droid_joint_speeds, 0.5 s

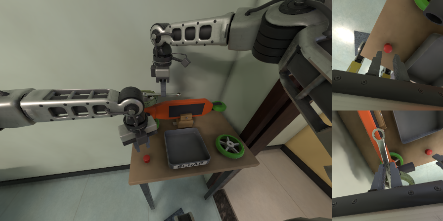R joints 113 15 -114 66 -62 84 -33, 536 -88 216, -1 0 -100, -98 20 1, 12. L joints 90 21 -97 108 -92 83 -77, 368 24 94, 0 0 -100, 26 -97 0, 26. Torso joints 345. Base. Head -11 40. Camera 123 -16 468, 75 -15 -64, -20 -98 0

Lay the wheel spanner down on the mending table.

[0.13, 0.37, -0.07, 0.12, -0.02, 0.08, -0.22, 1.00, 0.38, 0.10, 0.33, -0.29, 0.46, 0.41, -0.12, 0.76, 0.002, 0.000, 0.000, 0.000, 0.00, 0.00]
